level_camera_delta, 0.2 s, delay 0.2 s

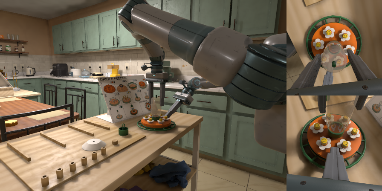R 141 285 972, -66 70 -27, -38 -1 93, 0. L 73 201 942, 0 100 0, -68 0 73, 69. Base. Camera 1154, 0 17 99, 100 0 0

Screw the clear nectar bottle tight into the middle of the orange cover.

R501506500500500499500 L500501500500498500484 B500500500
